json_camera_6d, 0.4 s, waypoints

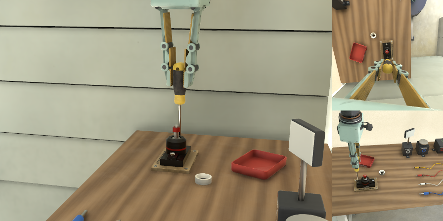R 33 -83 1038, 0 96 26, -91 -11 41, 30. Camera 1234, 0 -97 -25
{"arm": {"position": [0.033, -0.083, 1.038], "rotation": [-0.423, 0.238, -0.874, -0.906, -0.114, 0.407], "gripper": 0.030}}

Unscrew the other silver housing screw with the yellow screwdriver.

{"arm": {"position": [0.037, -0.081, 1.038], "rotation": [0.221, 0.246, -0.944, -0.975, 0.054, -0.214], "gripper": 0.021}}
